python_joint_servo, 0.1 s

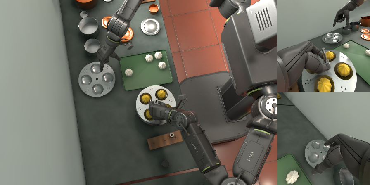R joints 103 46 -116 95 91 -35 33, 587 -143 122, -10 22 -97, 93 38 -1, 55, tips 12 -7 104, 13 85 105, 6 37 62, -8 34 56, -18 33 50. L joints 89 57 -105 134 39 -42 99, 428 60 115, -7 -53 -85, -98 18 -3, 7, tips 13 -25 104, 13 -50 105, 6 -37 57, -8 -34 51, -18 -34 46. Torso joints 672. Base. Camera 561 362 1402, -5 -27 -96, -98 20 0
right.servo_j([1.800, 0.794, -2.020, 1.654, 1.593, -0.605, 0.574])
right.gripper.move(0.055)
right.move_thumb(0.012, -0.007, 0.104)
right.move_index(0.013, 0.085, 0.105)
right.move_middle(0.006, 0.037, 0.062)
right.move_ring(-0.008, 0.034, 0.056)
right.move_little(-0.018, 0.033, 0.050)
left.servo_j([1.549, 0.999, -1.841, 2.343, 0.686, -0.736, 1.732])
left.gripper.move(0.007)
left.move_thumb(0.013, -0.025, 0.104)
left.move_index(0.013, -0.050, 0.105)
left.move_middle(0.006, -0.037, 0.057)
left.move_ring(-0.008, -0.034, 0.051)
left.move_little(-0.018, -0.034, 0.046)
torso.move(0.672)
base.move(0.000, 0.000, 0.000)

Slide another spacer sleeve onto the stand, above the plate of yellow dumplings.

right.servo_j([1.666, 0.727, -1.971, 1.370, 1.701, -0.580, 0.372])
right.gripper.move(0.056)
right.move_thumb(0.012, -0.007, 0.105)
right.move_ring(-0.008, 0.033, 0.056)
left.servo_j([1.527, 0.996, -1.842, 2.336, 0.660, -0.732, 1.738])
left.move_thumb(0.013, -0.024, 0.104)
left.move_index(0.013, -0.051, 0.105)
left.move_middle(0.005, -0.037, 0.058)
